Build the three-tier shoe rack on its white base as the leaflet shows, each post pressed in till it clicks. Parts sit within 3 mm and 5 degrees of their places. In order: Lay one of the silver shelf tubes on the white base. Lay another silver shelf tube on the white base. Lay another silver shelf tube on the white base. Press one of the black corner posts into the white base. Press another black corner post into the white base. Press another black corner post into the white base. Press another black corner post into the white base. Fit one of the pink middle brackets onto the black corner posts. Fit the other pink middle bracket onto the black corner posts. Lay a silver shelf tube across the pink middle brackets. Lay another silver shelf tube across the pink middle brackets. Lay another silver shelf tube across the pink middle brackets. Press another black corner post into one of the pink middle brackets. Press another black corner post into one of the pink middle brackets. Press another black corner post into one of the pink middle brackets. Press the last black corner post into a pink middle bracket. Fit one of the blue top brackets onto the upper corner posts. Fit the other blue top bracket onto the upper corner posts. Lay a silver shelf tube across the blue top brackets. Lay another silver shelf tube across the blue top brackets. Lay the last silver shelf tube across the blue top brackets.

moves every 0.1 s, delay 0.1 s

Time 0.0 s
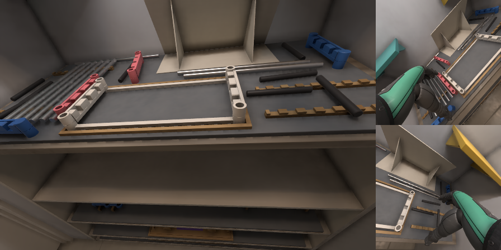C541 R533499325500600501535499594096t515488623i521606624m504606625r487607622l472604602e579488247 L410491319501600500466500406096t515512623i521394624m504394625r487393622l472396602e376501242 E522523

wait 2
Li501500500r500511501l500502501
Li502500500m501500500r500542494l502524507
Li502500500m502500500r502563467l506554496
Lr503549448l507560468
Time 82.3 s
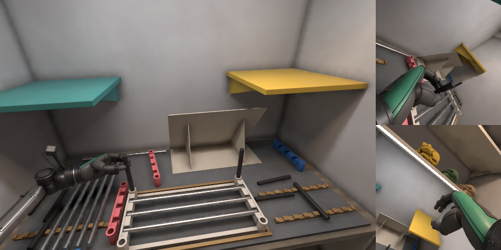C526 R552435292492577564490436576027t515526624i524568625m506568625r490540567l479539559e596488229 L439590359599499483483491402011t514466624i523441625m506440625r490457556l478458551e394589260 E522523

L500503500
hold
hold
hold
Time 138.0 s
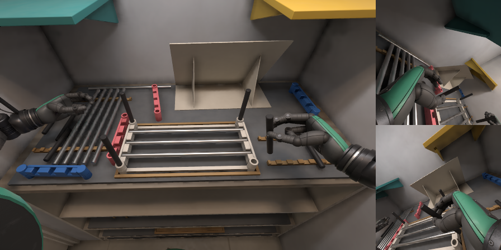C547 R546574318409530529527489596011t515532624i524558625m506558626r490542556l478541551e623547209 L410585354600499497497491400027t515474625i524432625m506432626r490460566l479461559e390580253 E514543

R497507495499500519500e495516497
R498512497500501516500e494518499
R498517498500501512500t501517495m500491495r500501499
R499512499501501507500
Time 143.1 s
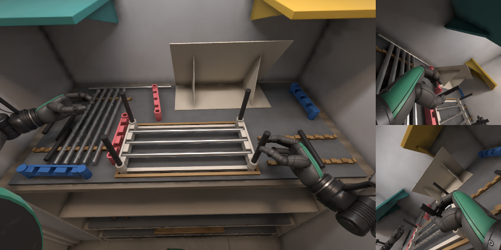C547 R545589316405499530530498595009t517535623i524558626m507558625r490543556l478542551e618563209 L410585354600499497497491400027t515474625i524432625m506432626r490460566l479461559e390580253 E514543

R500503500
hold
hold
R500500500500500500500
hold
hold
hold
R500500500500500500500
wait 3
Rt505540478i496478490m498479488 L511494495502501504500t500503500i500497500m500497500
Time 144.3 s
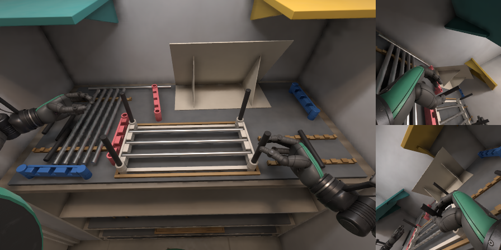C547 R545588316405499530530498595009t517535623i524559626m507558625r490543556l478542551e618563209 L410585354600499497497491400027t515474625i524432625m506432626r490460566l479461559e390580253 E514543

Rt501513496i499493498m499493497 L523488490503503509500t500504500i500496500m500496500
Rt501499500i502500500m501500500 L535481485505504513500
R502500499499500500500t501499500i503501500m501501500 L541479483506505516500
R511498496498500500500t500499500i501502500m500501500 L543479482507506517500
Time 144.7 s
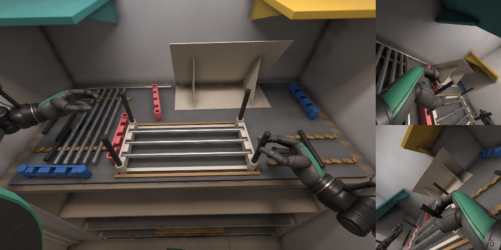C547 R545588316405500530530498595013t517532624i523560626m507560626r490543556l478542551e618563209 L420580349599513493493495400034t515478625i524429625m506428626r490460566l479461559e389579248 E514543

R522496492t500499499i501502499m500502499 L542481482507506517500e488486488
R527495491t499495500i501505500m500505500r500499502l500499501 L541484482507505516500
R524495492t499493500i500507500m500507500r500499504l500499504 L540488482506505516500
R514496495t499495501l500499503 L540491483506506516500
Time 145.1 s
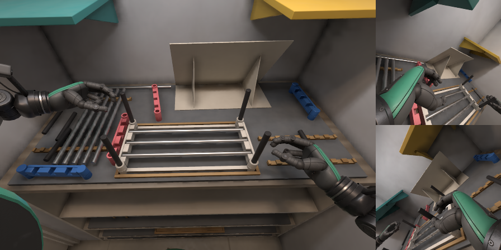C547 R553587314405500530530500595020t516529624i524564626m507564626r490542557l478541551e620555207 L438574342592537488486502401035t515478625i524428625m506428626r490460566l479461559e384574243 E514543

Rm499503500r500499506l501499505 L542493482506506517500
L543495482507505517500e488479505
Rt499500500r500499505l500500503 L543498481507505516500e487476508
Rr500500502l500500502 L537499484506505513500
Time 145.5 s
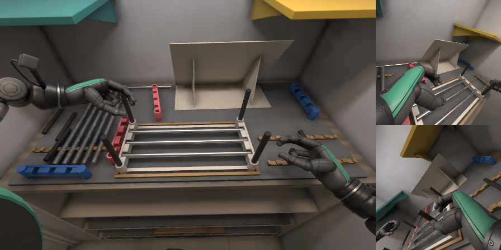C547 R555586313405500530530500595028t516525625i524568626m506568626r490541564l479540557e622551206 L454572335579559485477506403035t515478625i524428625m506428626r490460566l479461559e380567243 E514543

Rr500500502 L528500488504504510500
L515500494502502506500
Rl501500501
R500500500
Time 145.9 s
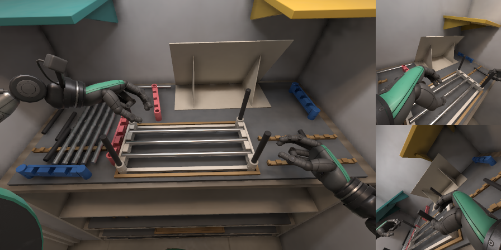C547 R555586313405500530530500595028t515526624i524568626m506568626r490540566l478540559e621551206 L464572331570569484472507404035t515478625i524428625m506428626r490460566l479461559e376559247 E514543

hold
hold
B499501497
B497502490
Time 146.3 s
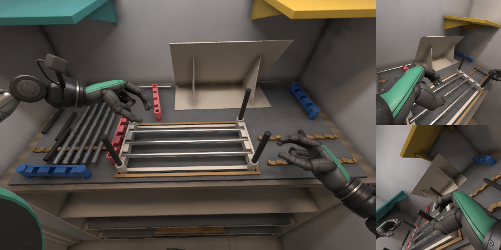C547 R555586313405500530530500595028t515526624i524568626m506568626r490540566l479540559e622551206 L464572331570569484472507404035t515478625i524428625m506428626r490460566l479461559e377559247 E514543

B493504478
B490507466
B486509455
L499499498 B484511445
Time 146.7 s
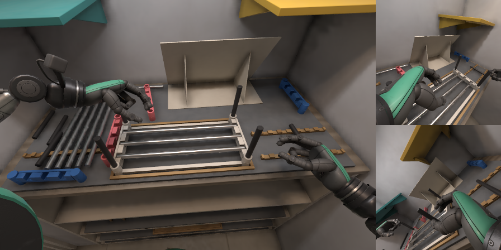C547 R555586313405500530530500595028t515526624i524568626m506568626r490540566l479540559e622551209 L464572331570569484472507404035t515478625i524428625m506428626r490460566l479461559e376559246 E514543

B481513436
B479515428
B477517422
B476518418
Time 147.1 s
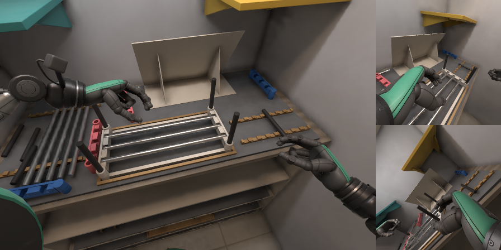C547 R555586313405500530530500595028t515526624i524568626m506568626r490540566l479540559e623551211 L464572331570569484472507404035t515478625i524428625m506428626r490460566l479461559e377559245 E514543

B476518416
B476517416
B476517418
B477517421
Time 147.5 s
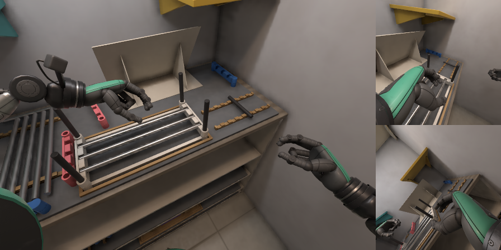C547 R555586313405500530530499595028t515526624i524568626m506568626r490540566l479540559e622551207 L464572331570569484472507404035t515478625i524428625m506428626r490460566l479461559e377559248 E514543

B478516426
B480514432
B483512441
B486510451
